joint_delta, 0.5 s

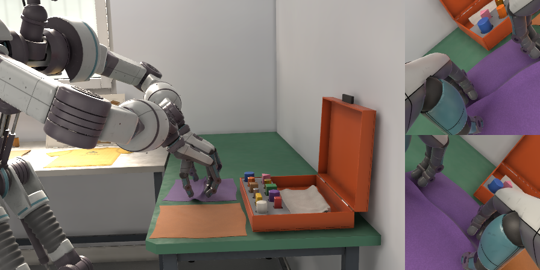R joints 97 15 -105 112 30 -67 77, 542 211 25, 0 0 -100, 82 58 0, 34, tips 22 30 153, 30 84 154, 6 85 155. L joints 14 77 -24 136 17 -65 80, 482 372 25, 1 0 -100, -96 -26 -1, 33, tips 21 -32 153, 30 -85 154, 6 -86 154. Torso joints 469. Camera 1138 -1027 461, -41 89 -18, 91 42 -4

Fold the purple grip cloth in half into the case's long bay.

R496500499497496502500497t499502500i500499501m500498500 L500494498497495500498490t501492499i500505499m500503499
